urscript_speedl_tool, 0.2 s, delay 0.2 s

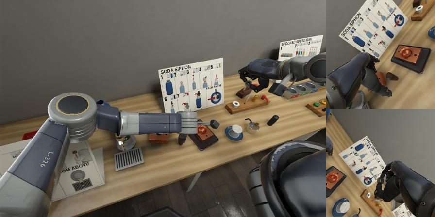R 319 349 427, 11 94 32, -54 -21 82, 9, tips 19 29 107, 18 62 108, 6 45 64, -10 42 58, -22 41 52. L 95 573 372, 0 100 0, -7 0 -100, 70, tips 15 12 123, 15 -102 125, 6 -44 75, -10 -40 66, -22 -39 60. Base. Head -17 49. Camera 725, 0 75 66, 100 0 0

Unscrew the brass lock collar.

speedl(in_tool([0.000, 0.000, 0.000, 0.00, 0.00, 0.00]), a=5) # right
rq_move(241) # right
set_thumb([0.000, 0.000, 0.000]) # right
set_index([0.000, 0.000, 0.000]) # right
set_middle([0.000, 0.000, 0.000]) # right
set_ring([0.000, 0.000, 0.000]) # right
set_little([0.000, 0.000, 0.000]) # right
speedl(in_tool([-0.047, 0.015, -0.039, 0.10, -0.01, 0.39]), a=5) # left
rq_move(114) # left
set_thumb([-0.006, -0.080, 0.008]) # left
set_index([0.001, 0.054, 0.014]) # left
set_middle([0.000, 0.000, 0.000]) # left
set_ring([0.000, 0.000, 0.000]) # left
set_little([0.000, 0.000, 0.000]) # left
set_base([0.000, 0.000, 0.00])
set_head([0.00, 0.00])
